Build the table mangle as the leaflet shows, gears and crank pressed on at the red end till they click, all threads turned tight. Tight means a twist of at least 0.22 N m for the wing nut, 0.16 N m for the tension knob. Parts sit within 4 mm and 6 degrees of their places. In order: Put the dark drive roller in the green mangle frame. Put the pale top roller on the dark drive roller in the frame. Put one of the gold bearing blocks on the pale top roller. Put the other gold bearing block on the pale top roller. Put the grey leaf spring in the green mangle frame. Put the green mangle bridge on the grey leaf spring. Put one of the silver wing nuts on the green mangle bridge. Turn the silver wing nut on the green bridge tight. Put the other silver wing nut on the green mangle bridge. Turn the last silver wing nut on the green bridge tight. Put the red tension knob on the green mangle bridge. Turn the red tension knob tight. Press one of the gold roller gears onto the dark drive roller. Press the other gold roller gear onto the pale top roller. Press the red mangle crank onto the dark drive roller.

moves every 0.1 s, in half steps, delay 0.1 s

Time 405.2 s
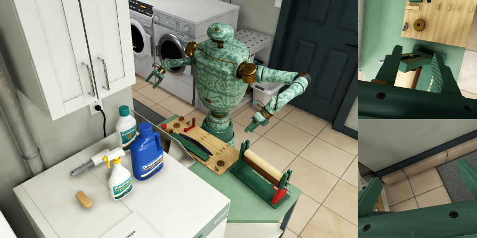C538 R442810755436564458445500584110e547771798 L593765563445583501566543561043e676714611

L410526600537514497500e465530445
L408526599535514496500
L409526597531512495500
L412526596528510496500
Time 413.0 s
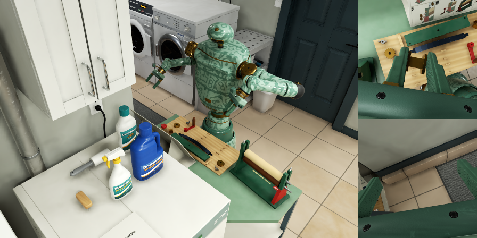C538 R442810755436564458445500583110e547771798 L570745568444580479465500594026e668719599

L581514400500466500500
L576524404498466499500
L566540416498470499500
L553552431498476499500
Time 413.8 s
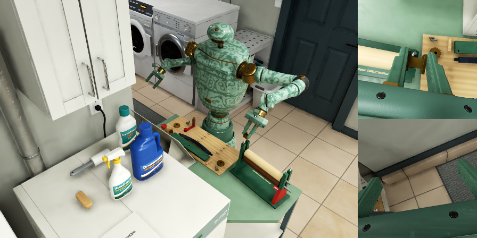C538 R442810755436564458445500583110e547771798 L591760541454581463438500579026e673715606

L499512502
hold
hold
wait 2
L500500500499500502500
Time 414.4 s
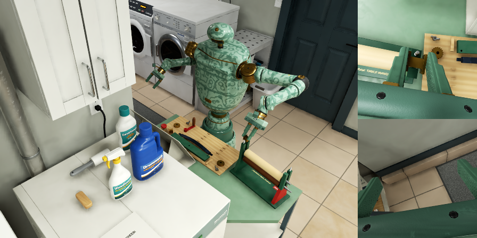C538 R442810755436564458445500583110e547771798 L591762541454581463438500579026e673715606

L500502500
L499506502
L499508502
L499510502499498502500
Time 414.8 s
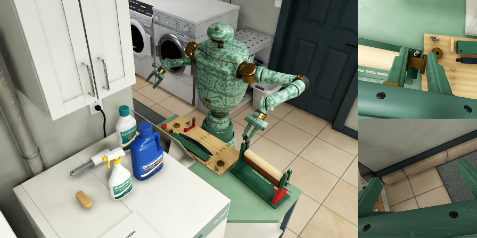C538 R442810755436564458445500583110e547771798 L591763542453580463438500579026e674715606

L499510502
L499510502
L499512502
L500512500
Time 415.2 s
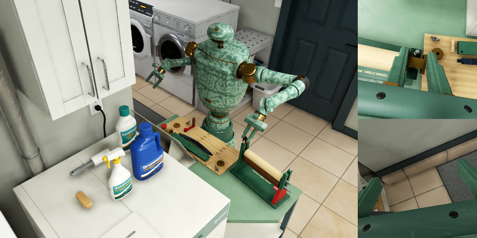C538 R442810755436564458445500583110e547771798 L591766542453580463438500578026e674715607

L500508500
L500504500
hold
hold
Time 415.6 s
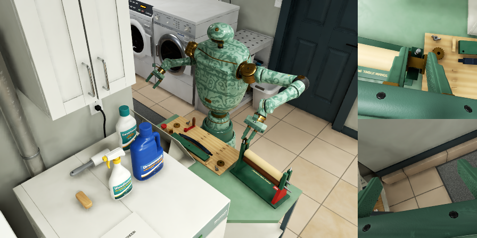C538 R442810755436564458445500583110e547771798 L591767542453580463438500578026e674715606

hold
L499506502
L499514502
L499526502
L499536502502502501500
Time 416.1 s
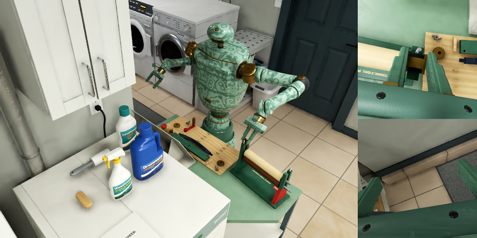C538 R442810755436564458445500583110e547771798 L591770542453580462438500578026e673716606

L499540502
L499540502
L499532502
L499522502
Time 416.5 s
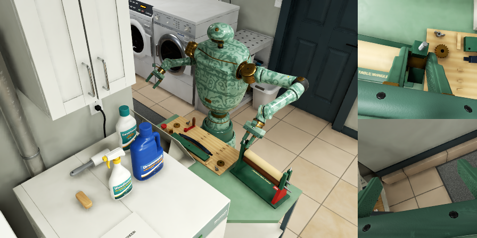C538 R442810755436564458445500583110e547771798 L591778542453580463438499579026e672717605

L499512502
L499506502
L499508502
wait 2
L500500500500500500500
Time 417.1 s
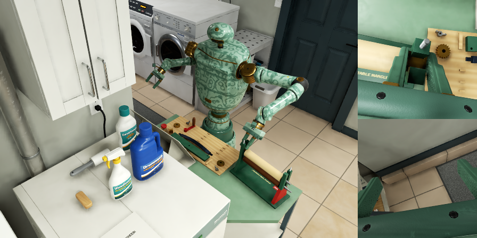C538 R442810755436564458445500583110e547771798 L591779542452580463438500579026e672717605

hold
hold
hold
L500498500
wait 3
L500500500500500500510
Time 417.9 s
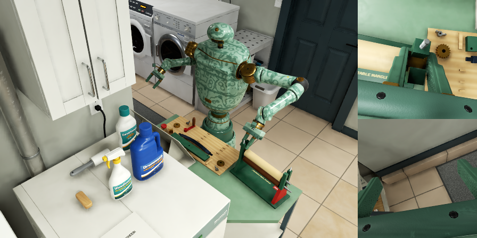C538 R442810755436564458445500583110e547771798 L591779542452580463438500579026e672717605

L500500500500500500509
hold
hold
L501498503
L503492503
